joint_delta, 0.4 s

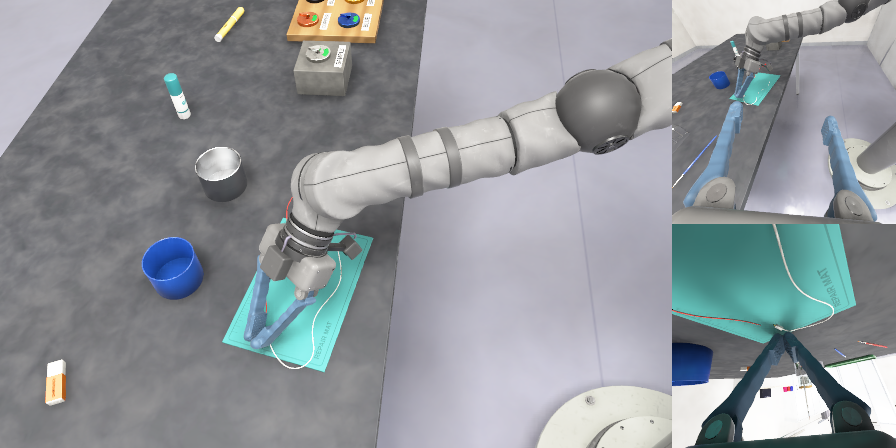R joints 61 -6 -24 28 59 -64 158, 798 14 27, 44 47 -77, -74 68 0, 0. L joints 31 59 -27 92 -78 82 -110, 539 263 196, 18 -90 -40, -97 -8 -25, 124. Camera 598 358 742, 12 -60 -79, -99 -9 -8

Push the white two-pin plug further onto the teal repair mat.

R501497500488497513494500
